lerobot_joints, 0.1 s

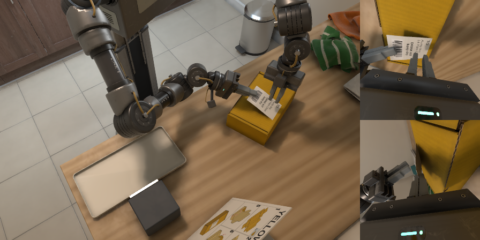R joints 53 24 -107 112 55 -53 -46, 555 -21 978, 86 42 -29, -31 -2 -95, 0. L joints 96 -4 -115 56 -60 24 69, 629 -10 999, 1 -21 -98, 100 5 0, 13. Torso joints 816. Base. Camera 789 -678 1825, -37 41 -83, 79 61 -5
{"right_j1.pos": 53.1, "right_j2.pos": 24.4, "right_j3.pos": -107.0, "right_j4.pos": 112.1, "right_j5.pos": 54.7, "right_j6.pos": -53.3, "right_j7.pos": -45.5, "right_grip.pos": 0, "left_j1.pos": 96.4, "left_j2.pos": -4.0, "left_j3.pos": -114.7, "left_j4.pos": 55.7, "left_j5.pos": -60.3, "left_j6.pos": 24.3, "left_j7.pos": 68.8, "left_grip.pos": 12, "t1.pos": 815.9, "forward.pos": 0.0, "left.pos": 0.0, "turn_left.pos": 0.0}

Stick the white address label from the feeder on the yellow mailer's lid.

{"right_j1.pos": 51.1, "right_j2.pos": 24.0, "right_j3.pos": -107.6, "right_j4.pos": 111.0, "right_j5.pos": 56.9, "right_j6.pos": -51.5, "right_j7.pos": -47.2, "right_grip.pos": 2, "left_j1.pos": 95.9, "left_j2.pos": -3.9, "left_j3.pos": -114.8, "left_j4.pos": 55.8, "left_j5.pos": -59.9, "left_j6.pos": 23.7, "left_j7.pos": 68.6, "left_grip.pos": 12, "t1.pos": 816.0, "forward.pos": 0.0, "left.pos": 0.0, "turn_left.pos": 0.0}
